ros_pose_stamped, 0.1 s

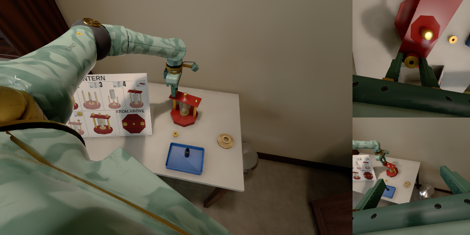R 375 -202 1448, 62 60 -50, 74 -67 11, 110. L 528 376 962, -1 0 -100, -91 -41 1, 33. Base. Head 37 53. Camera 91 44 1488, 48 36 -80, 60 -80 0
right_pose: {position: {x: 0.3745, y: -0.2025, z: 1.4476}, orientation: {x: -0.779, y: -0.378, z: -0.475, w: 0.157}}
right_gripper: {position: 0.1100}
left_pose: {position: {x: 0.5275, y: 0.3764, z: 0.9620}, orientation: {x: 0.839, y: -0.545, z: -0.003, w: 0.004}}
left_gripper: {position: 0.0335}
base: {forward: 0.0000, left: 0.0000, turn_left: 0.000}
head: {pan: 0.637, tilt: 0.929}

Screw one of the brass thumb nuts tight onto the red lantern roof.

right_pose: {position: {x: 0.3745, y: -0.2024, z: 1.4477}, orientation: {x: -0.779, y: -0.378, z: -0.475, w: 0.157}}
left_pose: {position: {x: 0.5279, y: 0.3764, z: 0.9616}, orientation: {x: 0.862, y: -0.508, z: -0.003, w: 0.004}}
